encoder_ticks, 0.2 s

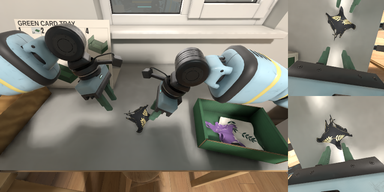R joints 123 32 -81 113 91 -76 0, 480 -35 822, 5 36 -93, 98 -18 -1, 36. L joints 120 38 -69 107 98 -94 -25, 496 118 859, -4 -26 -96, -100 9 2, 39. Torso joints 251. Base. Head 0 46. Camera 241 0 1152, 70 0 -72, 0 -100 0
3450,2413,1124,3328,3079,1178,2053,36,3410,2477,1266,3270,3158,973,1763,39,251,0,0,2048,2047,2569

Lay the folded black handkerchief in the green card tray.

3444,2414,1130,3298,3114,1157,1940,36,3405,2500,1276,3283,3164,981,1794,39,251,0,0,2048,2047,2568
